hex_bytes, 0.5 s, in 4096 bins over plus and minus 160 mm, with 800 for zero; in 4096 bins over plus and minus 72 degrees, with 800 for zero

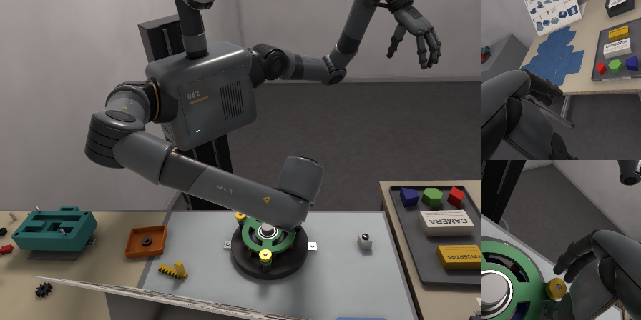R 67 587 571, 2 100 -1, 17 1 98, 36, tips 16 21 123, 26 74 125, 6 73 124, -13 41 64. L 438 383 945, 0 100 0, -53 0 84, 96, tips 17 13 122, 29 -106 123, 6 -107 125, -18 -107 121. Base. Camera 663, -7 58 81, 99 12 0

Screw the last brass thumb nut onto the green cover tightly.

80780880180080181CC6D8028538007F57A08088007B98008017FB80D800800800800800800000800800800800800800800800800800800800800800800
